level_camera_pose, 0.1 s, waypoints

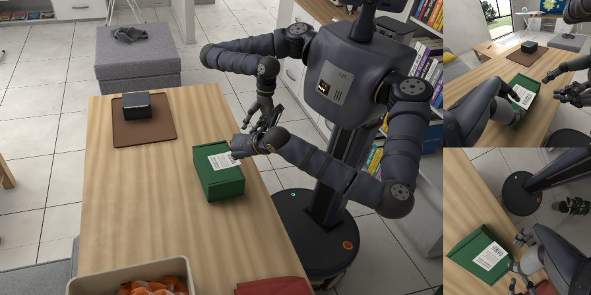R 115 739 924, -55 69 -48, 64 71 29, 37, tips 15 21 125, 24 72 126, 6 73 125, -10 40 66, -22 39 60. L 95 745 824, 15 87 48, 95 0 -30, 8, tips 15 -30 125, 15 -63 125, 6 -44 75, -10 -40 67, -22 -39 60. Base. Camera 927, 2 67 74, 100 -3 0
R529685481445569452564571529037t500500500i500500500m500500500r500500500l500500500 L524686456515587548595500470008t500500500i500500500m500500500r500500500l500500500 B500500500

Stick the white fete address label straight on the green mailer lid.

R527680487445569453565571529037i500501499m501501500r500500499 L506697463514587548596500471009t500500499i500499500
